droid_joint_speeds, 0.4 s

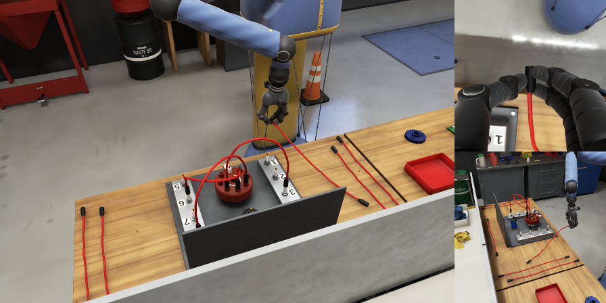R joints 97 57 -117 124 -75 0 62, 535 -340 116, -17 -1 -99, -5 100 0, 5, tips 0 -15 175, 15 12 177, -15 14 178. Torso joints 833. Base. Camera 1611 -833 1003, -72 19 -67, 29 95 -4

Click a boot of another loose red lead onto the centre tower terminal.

[0.20, 0.63, 0.01, 0.23, 0.14, -0.62, -0.13, 1.00, 0.000, 0.000, 0.000, 0.000, 0.000, 0.000, 0.000, 0.000, 0.000, 0.000, 0.000, 0.000, 0.000]
